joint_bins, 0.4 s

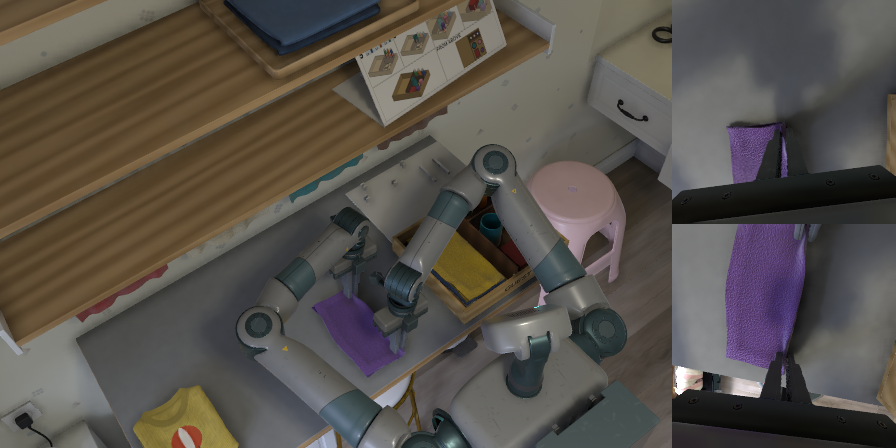R joints 113 10 -97 124 -74 70 -70, 387 60 18, 0 10 -100, 0 -100 -10, 8. L joints 99 20 -89 96 -82 98 -103, 590 58 18, 0 9 -100, 0 -100 -9, 8. Torso joints 548. Base. Camera -320 573 1588, 55 -30 -78, -57 -82 -8

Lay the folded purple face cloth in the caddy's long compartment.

129 129 129 128 129 129 127 17 128 127 128 128 128 128 128 16 128 128 128 128
